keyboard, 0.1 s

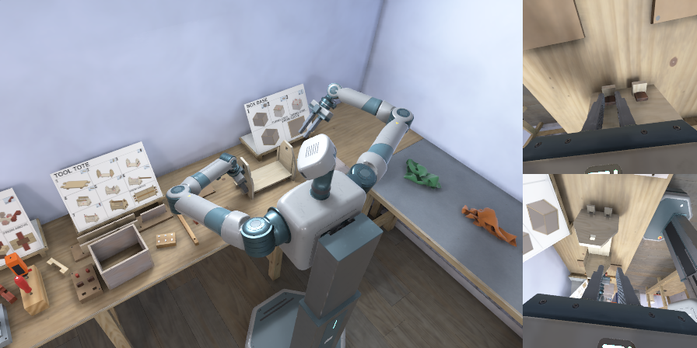R 246 1160 1442, -55 77 -34, 53 1 -85, 30. L -54 1429 1297, 29 94 18, -53 0 85, 25. Base. Camera 2342, 2 71 70, 100 -3 0

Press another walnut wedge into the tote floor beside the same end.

L> r3 x25
